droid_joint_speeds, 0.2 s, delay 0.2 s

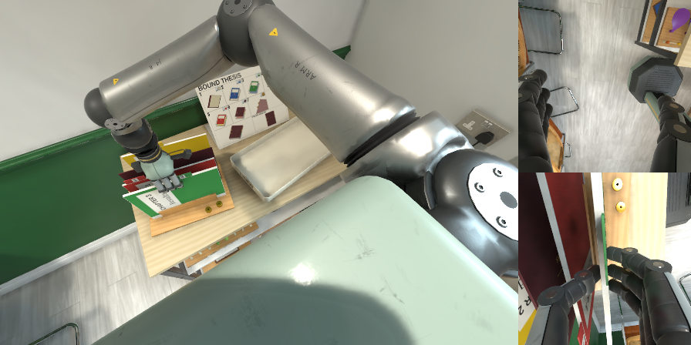R joints 101 0 -115 83 -66 14 3, 520 43 995, -1 0 -100, -99 17 0, 3, tips 0 -11 144, 23 10 146, 0 9 146, -23 9 146. L joints 138 11 120 106 39 34 -121, 389 580 1131, 0 0 -100, 0 -100 0, 126, tips 0 76 145, 23 -74 147, 0 -74 147, -23 -74 147. Torso joints 840. Base. Head -32 58. Camera 114 -33 1552, 44 -28 -85, -52 -85 0

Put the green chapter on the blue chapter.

[0.07, 0.03, 0.05, 0.05, -0.05, 0.04, 0.01, 1.00, 0.000, 0.000, 0.000, 0.000, 0.000, 0.000, 0.000, 0.000, 0.000, 0.000, 0.000, 0.000, 0.00, 0.00, 0.00, 0.01, 0.00, 0.00, 0.00, 0.00, 0.000, 0.000, 0.000, 0.000, 0.000, 0.000, 0.000, 0.000, 0.000, 0.000, 0.000, 0.000, 0.000, 0.000, 0.000, 0.00, 0.00, 0.00]
